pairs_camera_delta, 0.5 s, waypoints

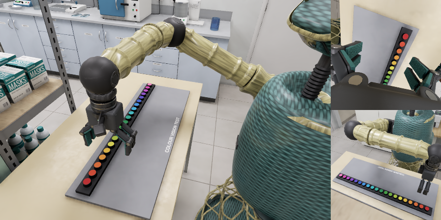R -163 103 618, -5 79 61, -97 -19 17, 112. Camera 1486, 4 -80 -60

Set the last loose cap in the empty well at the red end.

position x=+19 y=-10 z=-5 rotation rx=+0.3 ry=-0.2 rz=-0.2
